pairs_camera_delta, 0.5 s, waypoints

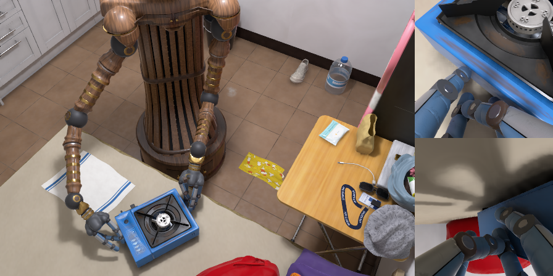R -429 497 1845, 68 72 13, 70 -59 -40, 0, tips 0 24 160, 27 8 187, 2 29 188, -32 4 190. L -103 332 1944, -20 97 10, -87 -13 -48, 0, tips 0 -27 160, 30 -8 189, -1 -36 190, -36 -13 190. Camera 1810, 0 -61 -79

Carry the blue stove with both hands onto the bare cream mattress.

R: position x=+26 y=-5 z=+9 rotation rx=+0.3 ry=-0.8 rz=-1.7 grip=+15 thumb thumb_x=+0 thumb_y=+1 thumb_z=-1 index index_x=+30 index_y=+13 index_z=+4 middle middle_x=+18 middle_y=+30 middle_z=+3 ring ring_x=+1 ring_y=+0 ring_z=+0 | L: position x=-23 y=+4 z=+0 rotation rx=-1.0 ry=-1.3 rz=+2.9 grip=+1 thumb thumb_x=+0 thumb_y=-2 thumb_z=-2 index index_x=+0 index_y=+28 index_z=-2 middle middle_x=+0 middle_y=+3 middle_z=-1 ring ring_x=-20 ring_y=+41 ring_z=-2
